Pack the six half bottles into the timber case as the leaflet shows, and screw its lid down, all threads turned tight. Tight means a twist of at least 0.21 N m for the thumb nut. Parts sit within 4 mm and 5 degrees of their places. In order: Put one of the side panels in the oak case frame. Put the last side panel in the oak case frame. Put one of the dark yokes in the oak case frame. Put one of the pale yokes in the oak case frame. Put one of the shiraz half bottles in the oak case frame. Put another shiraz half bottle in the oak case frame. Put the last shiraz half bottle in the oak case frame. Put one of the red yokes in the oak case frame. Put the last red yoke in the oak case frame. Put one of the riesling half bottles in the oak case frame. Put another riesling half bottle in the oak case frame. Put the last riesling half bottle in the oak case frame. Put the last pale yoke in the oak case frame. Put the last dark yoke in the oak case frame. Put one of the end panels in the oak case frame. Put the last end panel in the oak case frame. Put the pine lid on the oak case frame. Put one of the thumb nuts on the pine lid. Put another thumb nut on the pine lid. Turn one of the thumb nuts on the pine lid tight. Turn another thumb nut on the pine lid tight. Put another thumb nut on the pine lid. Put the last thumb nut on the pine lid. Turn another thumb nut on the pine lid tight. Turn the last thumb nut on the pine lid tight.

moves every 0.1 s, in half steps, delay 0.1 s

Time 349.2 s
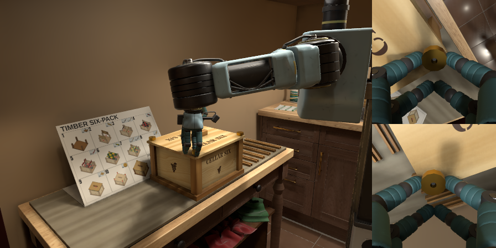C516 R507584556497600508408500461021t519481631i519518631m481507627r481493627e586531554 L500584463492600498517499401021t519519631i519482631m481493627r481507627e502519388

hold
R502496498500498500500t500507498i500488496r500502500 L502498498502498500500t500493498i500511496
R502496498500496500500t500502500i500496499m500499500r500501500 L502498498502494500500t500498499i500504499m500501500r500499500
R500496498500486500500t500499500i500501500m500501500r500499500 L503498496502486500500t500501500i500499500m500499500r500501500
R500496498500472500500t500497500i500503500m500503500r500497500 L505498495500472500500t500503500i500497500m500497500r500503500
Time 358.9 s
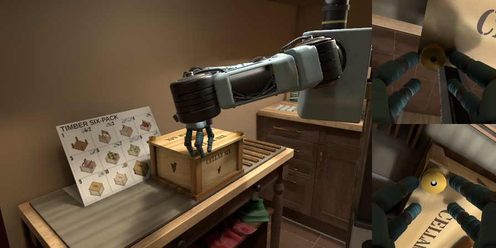C516 R508584548498600492598500482033t518476631i519525631m481524631r481476631e586526555 L508584462508600496542500591032t519525631i519476631m481476631r481524631e503525387

R523498506500348500500 L503498521500348500500e502506502
R523498509500348500500 L499498520500348500500e502508502
R521498511500348500500 L493498519500348500500
R518498515500350500500 L489500517500350500500
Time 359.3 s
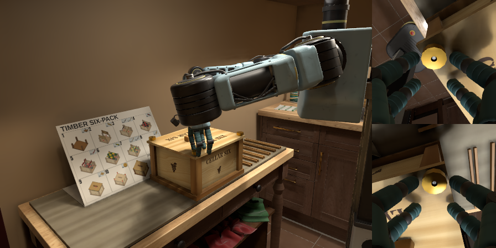C516 R511584549505600493581500559033t518476631i519525631m481524631r481476631e586525555 L509584466508600503463500593032t519525631i519476631m481476631r481524631e504526387

R514498516500350500500 L485498516500350500500
R509498520500348500500 L484500512500350500500
R507500521500348500500 L483500508500348500500
R501500520500348500500 L481498503500348500500
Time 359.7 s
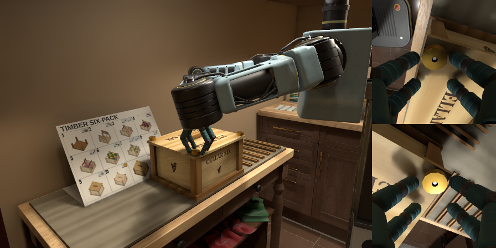C516 R513584552508600499514500599033t518476631i519525631m481524631r481476631e585523556 L506584468504600508408500538032t519525631i519476631m481476631r481524631e504528387

R497498520500348500500 L480498499500348500500
R493498519500348502500 L481498493500348500500
R489498517500348502500 L481498489500348500500e501506504
R486500514500348500500 L486500486500350500500
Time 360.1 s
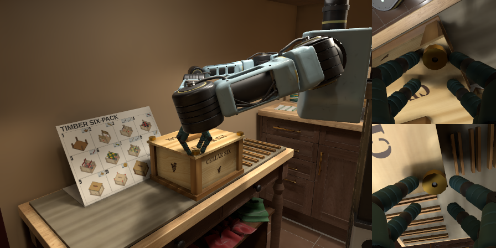C516 R512584555506600505438500579033t518476631i519525631m481524631r481476631e585522556 L502584468497600508408500460032t519525631i519476631m481476631r481524631e505530387

R484498510502356500500 L486500484500356502500
R487498506502394500500 L492500487500394502500
L495498491500436502500
R498498500500472500500 L501498496
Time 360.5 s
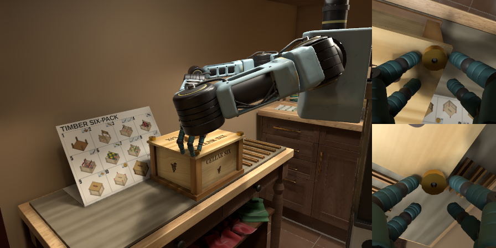C516 R509584557501600508401500517033t518476631i519525631m481524631r481476631e585521556 L500584466492600503459500409032t519525631i519476631m481476631r481524631e505532387

hold
hold
hold
hold
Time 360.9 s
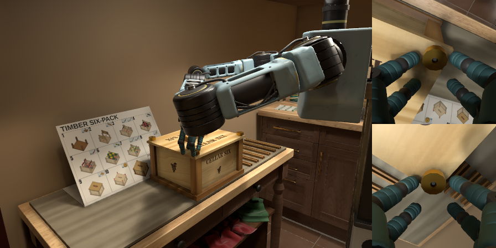C516 R509584557501600508401500513033t518476631i519525631m481524631r481476631e585521556 L500584466492600503463500407032t519525631i519476631m481476631r481524631e505532387

hold
hold
R504498499
hold
hold
R504500501
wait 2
R504500499500502500500t500506500i500494500m500490500r500510500 L502500498500502498500t500490500i500505500m500505500r500495500
R504500499502506502500 L502502500500506498500
R504500499502510502500t500506500i500494500m500495500r500505500 L502502500500510498500t500496500m500505500r500495500
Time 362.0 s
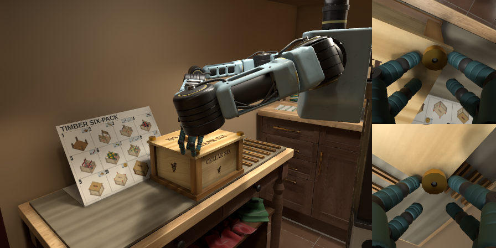C516 R509584557501600508401500513027t518479631i519522631m481520631r481480631e585521556 L500584466492600503462500407026t519521631i519478631m481478631r481522631e505532387

R504500499500518500500t500506500i500499500m500496500r500503500 L504500503500518500500t500503500i500499500m500505500r500495500
R508500499500542500500t500505498i500493497m500495498r500505498 L505500507500542500500m500505500r500495500
R512500498500572500500t500509496i500485494m500488495r500512495 L509500509502570500500t500495499i500505499m500504499r500496499
R515500492500604500500t500512495i500479492m500484493r500517493 L512500512502604500500t500489497i500512496m500509496r500491496
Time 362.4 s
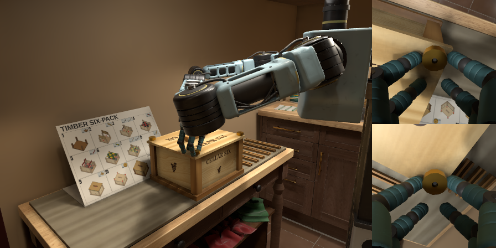C516 R510584557502600508405500531021t518482631i519520631m481511629r481489629e585521556 L500584467494600504446500416026t519521631i519479631m481484631r481516631e505531388

R518498489500630500500r500513494 L517500511502628500500t500485495i500519493m500515493r500485493
R518498485500644500500t500513496 L521498511502644500500i500518493m500514494r500486494
R515498480500652500500 L523498507500652500500t499487495i500518493
R511498477500656502500 L526498504502656500500
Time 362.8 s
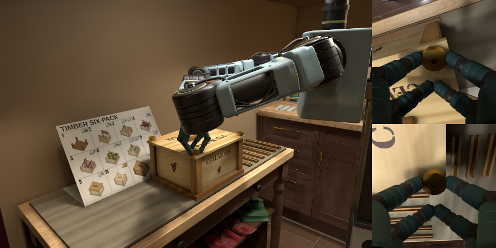C516 R513584555507600505448500586020t518482631i519519631m481506627r481494627e585522556 L503584468498600508404501472020t519518630i519482630m481494627r481506627e505530387

R507498477500656502500 L527498498502656500500e495484503
R504498476500656502500 L525498494502656500500t500487496
R499498478498656500500 L524498489502656500500
R495498479498658500500 L522498485500656500500
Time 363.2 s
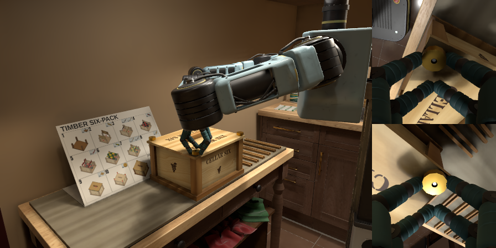C516 R513584551508600499518500598020t518483631i519519631m481506627r481494627e586523556 L506584468504600508409501542020t519518631i519482630m481494627r481506627e504528387

R491498480498658500500 L519498483500656500500
R486498484500658500500 L515498480500656500500
R484498487500656500500 L509498477502656500500
R483498491500656500500 L506498477502656500500
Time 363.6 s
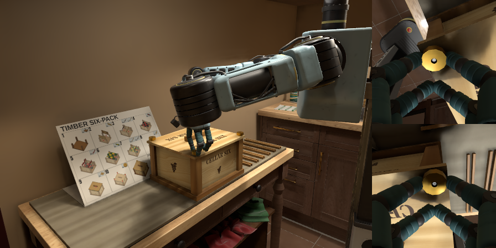C516 R510584548503600493590500543020t518483631i519519631m481506627r481494627e586525555 L508584465509600502480500598020t519518631i519481630m481494627r481506627e504527387

R482498495500656500500 L500498476502656500500
R482498501500656502500e497514495 L495498477500656500500
R481498505500658502500e497516493 L491498478500656500500e495482505
R484498510500658502500 L487498482500656500500
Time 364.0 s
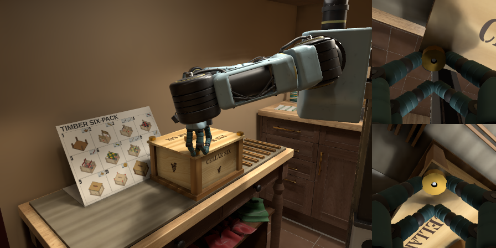C516 R507584548497600493593500463020t518482631i519519631m481506627r481494627e586527555 L508584461507600495559499581020t519518631i519481630m481494627r481506627e503525387

R486498514498658500500 L484498485500658500500
R489498517498656500500 L481498491500658500500
R493498517498652500500 L481498495500652500500
R502498498500496500500 L502498498500496500500
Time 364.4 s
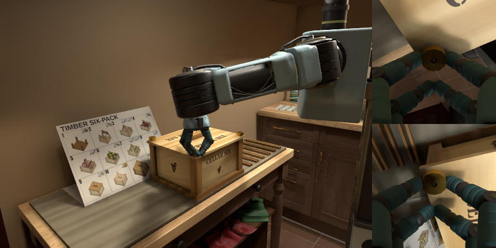C516 R505584551493600496545500411021t517482631i519519631m481506627r481494627e586528555 L505584460503600492598499521020t519518631i519481631m481494627r481506627e503523388

hold
hold
R505498495
hold
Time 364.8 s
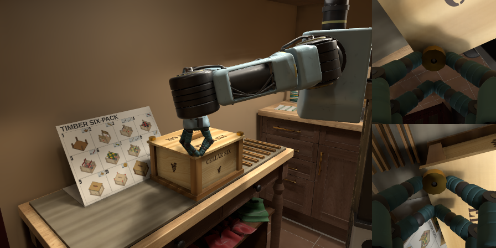C516 R505584550493600495553500415020t518482631i519519631m481506627r481494627e586528555 L505584460503600492595499531020t518518631i519481631m481494627r481506627e503523388

hold
L500500498500512500500
L498500498500532500500
L492500497500566500500
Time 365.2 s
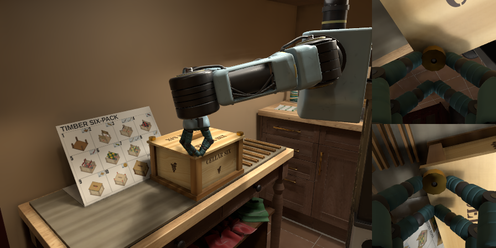C516 R505584550493600495555500417020t518482631i519519631m481506627r481494627e586528555 L505584460503600492595499530020t518518631i519481631m481494627r481506627e503523388

L488500498500600500500
L484500502500626500500
L483500506500640500500
L504500499500484500500
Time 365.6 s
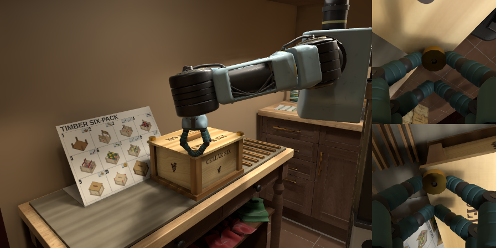C516 R505584550493600495555500416020t518482631i519519631m481506627r481494627e586528555 L503584460499600492598499480021t520518631i519481631m481494627r481506627e503523388

hold
hold
hold
hold
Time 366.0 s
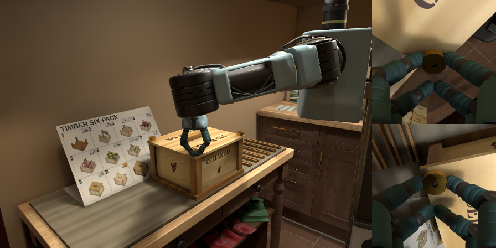C516 R505584550493600495555500416020t518483631i519519631m481506627r481494627e586528555 L504584461500600492600499492019t519517631i519482630m481494627r481506627e503523388

L503498496500502500500
hold
hold
hold
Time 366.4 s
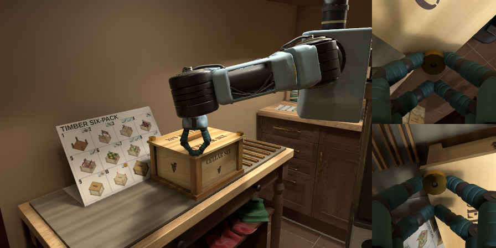C516 R505584550493600495555500416020t518483631i519519631m481506627r481494627e586528555 L504584461500600492600499492019t519517631i519482630m481494627r481506627e503523388

L503498496500500500500
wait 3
Rt500512495i500482493m500493497r500506497 Lt500489496m500505498r500495498
Rt500506498i500491498m500497499r500502499 L503498492500492502500t500495498i500508497m500502499r500498499
R503498496502496500500t500499500i500501500m500501500r500499500 L504498488500486502500t500501500i500499500m500499500r500501500
Rt500498500i500502500m500504500r500496500 L504500488500484502500t500502500i500498500m500497500r500503500
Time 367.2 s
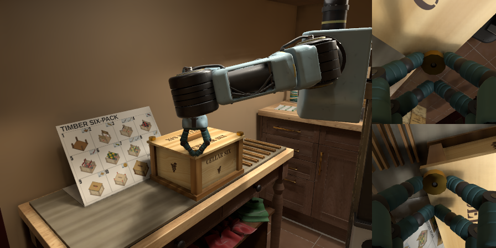C516 R505584550493600495555500416020t518482631i519519631m481506627r481494627e586528555 L504584461500600492600499492019t519517631i519482630m481494627r481506627e503523389

Rt500496500i500504500m500506500r500495500 L503500490500482502500t500504500i500496500m500495500r500505500
R503498496500496500500t500492500i500508500m500513502r500487502 L505498493498466502500t500508500i500493500m500488502r500512502
R502498498500496500500m500514503r500486503 L509498497498448500500t500508500i500493500m500486503r500514503
R502498498500496500500t500497500i500502500m500512503r500488503 L512498502498432500500i500497500m500488503r500512503
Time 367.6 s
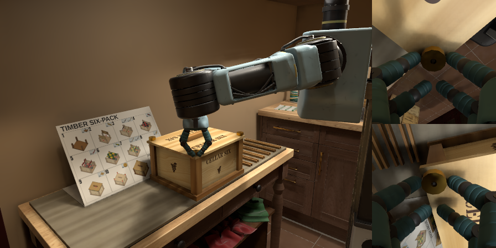C516 R505584550493600496557500418030t518477631i519524631m481513628r481488628e586528555 L504584459500600492600500501029t519522631i519476631m481488628r481512628e503523388

R502498500500496502500r500492502 L514498504500428500500t500501500i500501500m500492502r500508502
L512498502500444500500t500499500
R504498499 Lm500497501
R504498499500498500500 Lt500499500
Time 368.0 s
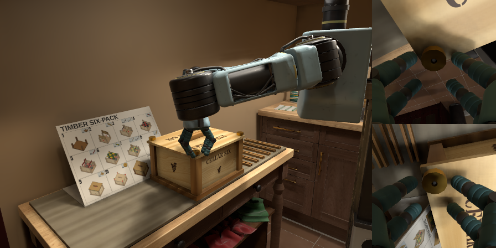C516 R505584550493600495558500419036t518474631i519526631m481524631r481476631e586528555 L506584460503600491593500536036t519527631i519474631m481476631r481524630e503524388

Lr500501500
Rm500501500
hold
hold
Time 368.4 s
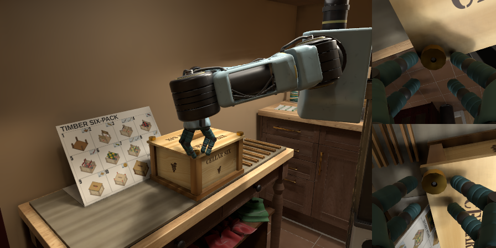C516 R505584550493600495559500419036t518474631i519526631m481525631r481475631e586528555 L506584460504600492591500541035t519526631i519475631m481475631r481525631e503524388

hold
hold
L502500500
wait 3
R503498496500502500500t500506500i500493500m500495500r500505500 L504498499502502500500t500494500i500505500m500506500r500495500
R501498496500504500500t500503499i500496499m500498500r500502500 L505498497502504500500t500497500i500502500m500503499r500498500
Rt500509497i500486496m500487497r500513497 Lt500492498i500512497m500513496r500488497
R500498498500504500500t500505500i500494500m500496500r500504500 L502498498500504500500t500495500i500504500m500505500r500496500
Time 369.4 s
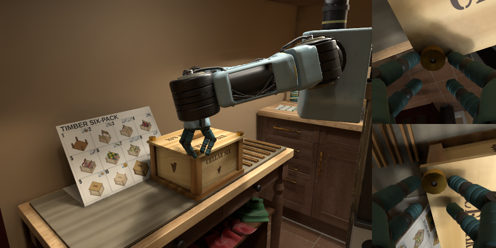C516 R505584550493600495558500419028t518478631i519522631m481523631r481478631e586528555 L506584460503600492591500540029t519522631i519477631m481478631r481523631e503524388

R502498498500504500500t500500501i500500501m500497501r500503501 L500500498i500499501r500497501
R502498498500508500500t500497501i500502501m500498502r500502502 L502498498500508500500t500503501m500501502r500499502
R502500502500528500500m500497501r500503501 L498500498500526502500m500502501r500497501
R499500506500550500500t500509497i500487496m500490496r500510496 L494500497500550502500t500495499i500508498m500506498r500494498
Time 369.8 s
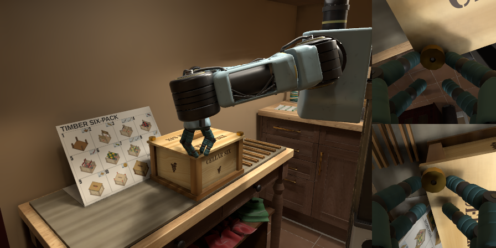C516 R505584550493600496556500417025t518479631i519520631m481517631r481483631e586528554 L506584460503600492592500539025t519519631i519478631m481483631r481518631e503524388

R499500508500568500500t500518494i500475490m500480490r500520490 L490500497500568500500t500486496i500520493m500516493r500484493
R499498510500574500500t500522491i500469484m500474485r500526485 L490498499500576500500t500480492i500529487m500525487r500475487
R501498508500570500500m500482489r500518489 L492498499500570500500t500481491i500530485m500522487r500478487
R501498508500558502500i500469485m500483491r500516491 L494498499500558500500t500480491i500531485m500518490r500483490
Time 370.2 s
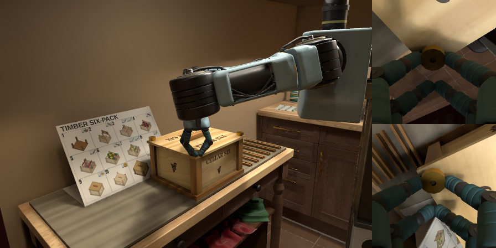C516 R504584551492600498530500405020t518481630i519518631m481506627r481495627e586528554 L505584459501600492600500510020t519517630i519481631m481495627r481506627e503524388

R501498504500540502500 L496498499500538500500
Rm500484491
hold
hold
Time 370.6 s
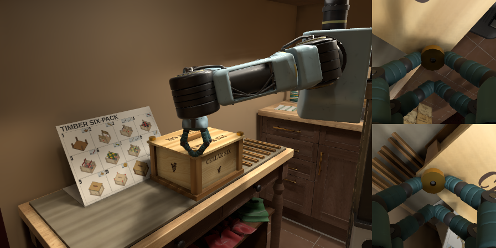C516 R504584552491600500505500400020t518481630i519518631m481505627r481495627e586529554 L504584459499600491599500484020t520516630i519481631m481495627r481506627e503523388

hold
hold
R502498500500510500500 L500498500500516500500
R502498502500518500500 L498498502500530500500
R504498503500524500500 L496498501500540500500
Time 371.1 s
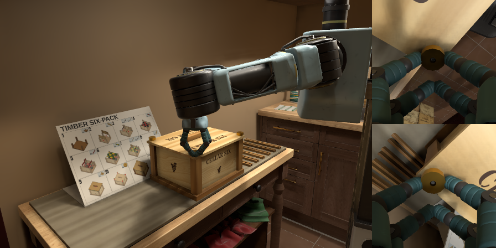C516 R504584552491600500504500400020t518481630i519518631m481505627r481495627e586529554 L504584459498600491599500483019t520516630i519481631m481495627r481506627e503523388

R504498503500524500500 L496498501500540500500
R504498501500520500500 L496498501500534500500
R506498501500516498500i499469484 L498498502500528500500
hold
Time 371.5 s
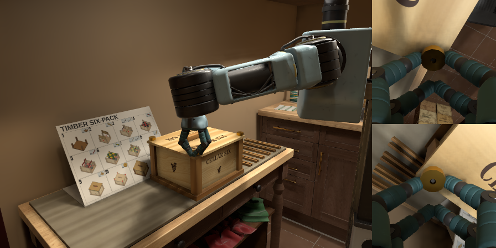C516 R503584553491600501492500400019t518482630i519517631m481505627r481495627e586529554 L503584460497600492593500464020t520517630i519481631m481495627r481506627e503523388

hold
Lt498479491i501530485
Ri499470484 Li501530485
Ri499470484 L502498498502502502500i502530485
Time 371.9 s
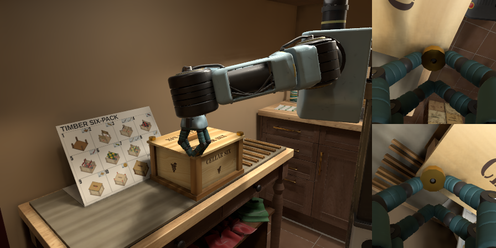C516 R503584553492600501488500401019t518482630i519517631m481505627r481495627e585529554 L502584460497600492590500457020t520517630i519481631m481495627r481506627e503523388

R509498497500500500500i499470484 Li502530485
Ri499470484 Li502530485
Ri498470484 Li502530485
R508498499500502500500t501522491i498468482m500482489r500518489 L502498498500502500500i502531484m500518489r500482490
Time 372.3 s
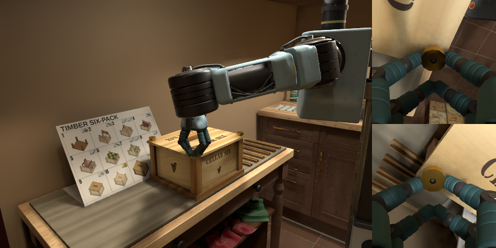C516 R503584553491600501488500401019t518482630i519517631m481505627r481495627e586529554 L502584460496600493590500457020t519517630i519481631m481495627r481506627e503523387

R508498501500516500500t501523490i498467481m500480488r500520488 L500498500500510500500t499478490i502532483m500519488r500481489
R510498503500532500500i498467481 L500498500500518500500i502532483
R509498505500540498500i498467480m500480487r500520487 L500498500500522500500i502532483
R512498504500542498500i498467481 L498498500500522502500i502532483
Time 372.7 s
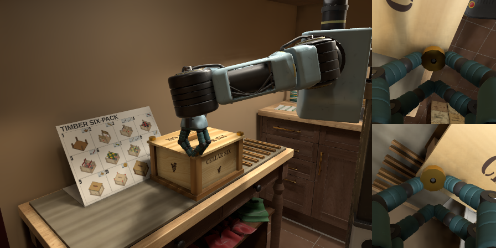C516 R503584553491600502482500402018t518482630i519517631m481505627r481495627e586529554 L502584460496600493589500453020t520517630i519481631m481495627r481506627e503523388

R512498504500538498500i498467481m500481488r500520488 L500498498500520502500i502532483
R512498502500530500500i498468481 L499498496500514502500i502532484
R512498500500520500500t502521491i498468482r500519489 Li502531484
Rt502520491i498468482m500482489r500518489 L499498494500504500500i503530485
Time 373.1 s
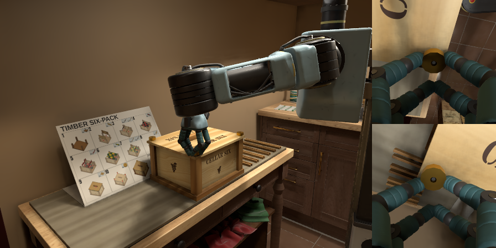C516 R503584555492600503462500408017t517483630i519517631m481505627r481495627e586529554 L502584461495600493583500444019t519517630i519482630m481495627r481506627e503522388

R511498496500506498500t502519492i498469483 Li503530485m500518489r500482489
R511498496i497469483m500483490 Lt499479491i503530485
Ri497469484r500517490 Li503530485
Ri497470484 Li503529485
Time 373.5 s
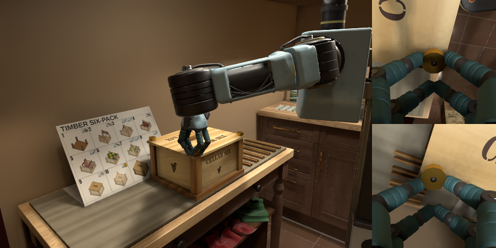C516 R503584555492600503459500409017t517483630i519517631m481505627r481495627e586529554 L502584461496600493582500442019t519517630i519482630m481495627r481506627e503522388

R505496497500500500500t502518492i497470484m500484490 L503498496500500500500i503529485
Ri497470484 Li503529485
Ri497470484 Li503529485
Ri497470483 Li503529485
R505498497500500500500i496470483 L503498496i503529485
